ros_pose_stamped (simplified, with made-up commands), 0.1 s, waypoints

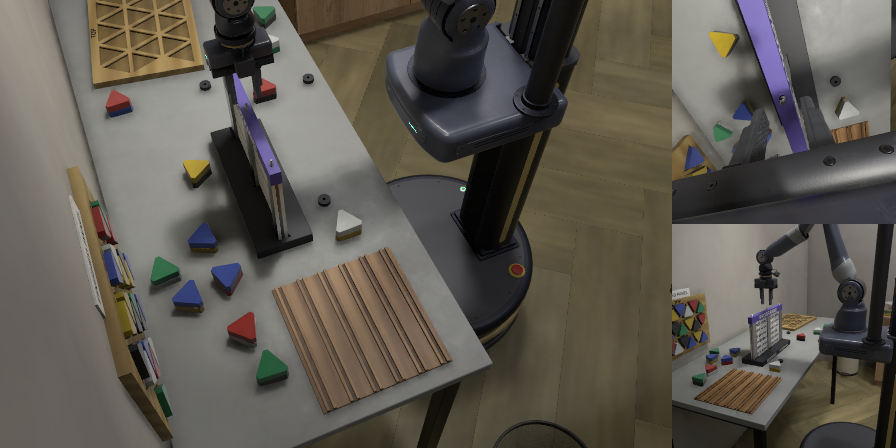R 491 -2 285, 0 0 -100, -100 1 0, 36. Base. Camera 676 913 1167, -21 -53 -82, -93 38 -1
pose: {position: {x: 0.4906, y: -0.0017, z: 0.2847}, orientation: {x: -0.704, y: 0.711, z: -0.001, w: 0.001}}
gripper: {position: 0.0357}
base: {forward: 0.0000, left: 0.0000, turn_left: 0.000}

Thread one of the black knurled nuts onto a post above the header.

pose: {position: {x: 0.4365, y: 0.0293, z: 0.2817}, orientation: {x: -0.705, y: 0.709, z: 0.004, w: 0.000}}
base: {forward: 0.0000, left: 0.0005, turn_left: 0.000}
